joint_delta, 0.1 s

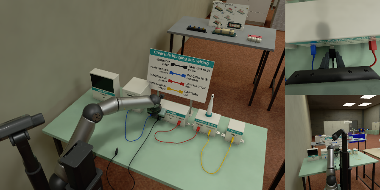R joints 103 35 -21 74 29 54 -42, -216 -631 54, 0 -42 -91, -100 -1 0, 20. Torso joints 280. Base. Camera -628 433 1071, 36 -72 -59, -90 -44 0

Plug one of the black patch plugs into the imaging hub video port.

R501509500483501506505491
